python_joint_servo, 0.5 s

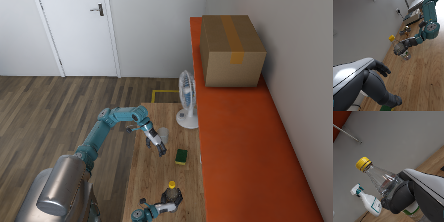R joints 98 7 -109 101 -15 -64 -159, 548 160 160, 34 94 0, 94 -34 0, 18, tips 14 28 122, 21 62 123, 4 60 122. L joints 116 78 -72 110 106 -84 1, 440 340 245, 0 0 -100, -81 58 0, 68, tips 15 -5 125, 24 -89 125, 7 -89 125. Torso joints 266. Camera 532 -504 1324, -3 73 -68, 100 3 -1
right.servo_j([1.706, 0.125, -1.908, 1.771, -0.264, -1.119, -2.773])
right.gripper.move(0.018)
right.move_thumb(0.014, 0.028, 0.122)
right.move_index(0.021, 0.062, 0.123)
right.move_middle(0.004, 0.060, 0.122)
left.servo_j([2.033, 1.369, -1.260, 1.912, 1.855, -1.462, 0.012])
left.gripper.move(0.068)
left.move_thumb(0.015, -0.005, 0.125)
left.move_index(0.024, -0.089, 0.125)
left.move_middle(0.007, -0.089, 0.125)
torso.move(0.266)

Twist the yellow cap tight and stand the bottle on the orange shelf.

right.servo_j([1.685, 0.123, -1.912, 1.744, -0.262, -1.093, -2.768])
right.gripper.move(0.003)
right.move_thumb(0.017, 0.042, 0.119)
right.move_index(0.020, 0.052, 0.120)
left.servo_j([1.933, 1.349, -1.186, 1.894, 1.835, -1.471, 0.008])
left.gripper.move(0.069)
left.move_middle(0.006, -0.089, 0.125)
torso.move(0.295)
